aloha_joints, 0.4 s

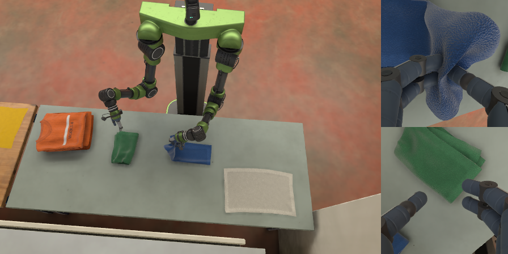R joints 43 7 127 53 -107 121, 449 -419 1019, 25 0 -97, -73 -65 -19, 40, tips 0 -29 146, 12 28 147, -12 28 147. L joints -16 8 107 57 -86 117, 499 -43 947, 7 -38 -92, 1 -92 38, 4, tips 0 11 143, 12 -9 144, -12 -11 145. Torso joints 638. Base. Camera 1096 104 2599, -40 -3 -91, -12 99 2
[-0.275, 0.145, 1.869, 0.993, -1.499, 2.048, 0.04, 0.000, 0.011, 0.143, 0.012, -0.009, 0.144, -0.012, -0.011, 0.145, 0.755, 0.119, 2.219, 0.918, -1.861, 2.113, 0.32, 0.000, -0.029, 0.146, 0.012, 0.028, 0.147, -0.012, 0.028, 0.147, 0.638, 0.000, 0.000, 0.000]

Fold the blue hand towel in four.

[-0.048, 0.076, 1.842, 1.255, -1.571, 1.875, 0.00, 0.000, -0.008, 0.133, 0.012, 0.004, 0.138, -0.012, 0.005, 0.138, 0.755, 0.119, 2.219, 0.917, -1.861, 2.113, 0.32, 0.000, -0.029, 0.146, 0.012, 0.028, 0.147, -0.012, 0.028, 0.147, 0.638, 0.000, 0.000, 0.000]
